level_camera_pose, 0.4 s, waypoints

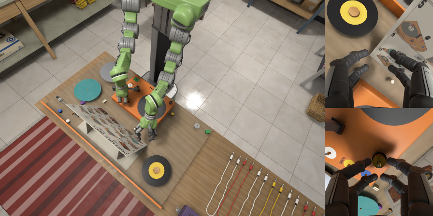R -152 1005 536, 0 100 1, 2 1 -100, 30, tips 19 -22 146, 18 24 146, -18 10 142, -18 -10 142. L -7 981 278, -15 87 -47, -99 -17 1, 42, tips 18 29 146, 18 -29 146, -18 -30 147, -18 30 147. Base. Camera 1114, 9 90 43, 100 -10 0
R462751384500600501502501400030t500500500i500500500m500500500r500500500 L498745319485587453401483501042t500500500i500500500m500500500r500500500 B500500500

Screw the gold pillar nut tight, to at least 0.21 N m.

R464751381500600501582500443031t500499500i500499500m500513504r500487504 L498745320485587453401483501042m500499500
